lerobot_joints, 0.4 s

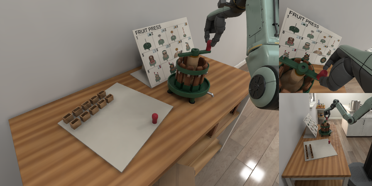R joints 49 31 99 11 -92 -14, 552 -453 268, 4 -2 -100, 85 -52 5, 12, tips 18 34 148, 21 77 150, 9 54 76, -14 52 68. Torso joints 696. Base. Camera 231 245 518, 60 -51 -61, -66 -75 -1
{"j1.pos": 49.1, "j2.pos": 31.2, "j3.pos": 98.6, "j4.pos": 11.4, "j5.pos": -91.5, "j6.pos": -13.6, "grip.pos": 10, "thumb_x.pos": 18.1, "thumb_y.pos": 34.2, "thumb_z.pos": 148.1, "index_x.pos": 21.2, "index_y.pos": 76.5, "index_z.pos": 149.9, "middle_x.pos": 8.5, "middle_y.pos": 53.6, "middle_z.pos": 75.6, "ring_x.pos": -13.5, "ring_y.pos": 51.8, "ring_z.pos": 67.9, "t1.pos": 696.1, "forward.pos": 0.0, "left.pos": 0.0, "turn_left.pos": 0.0}

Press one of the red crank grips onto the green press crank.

{"j1.pos": 49.1, "j2.pos": 31.3, "j3.pos": 98.5, "j4.pos": 11.4, "j5.pos": -91.5, "j6.pos": -13.6, "grip.pos": 18, "thumb_x.pos": 18.6, "thumb_y.pos": 27.4, "thumb_z.pos": 148.2, "index_x.pos": 20.0, "index_y.pos": 84.7, "index_z.pos": 150.0, "middle_x.pos": 8.5, "middle_y.pos": 52.1, "middle_z.pos": 81.6, "ring_x.pos": -13.5, "ring_y.pos": 50.8, "ring_z.pos": 72.4, "t1.pos": 696.2, "forward.pos": -0.1, "left.pos": 0.0, "turn_left.pos": 0.0}
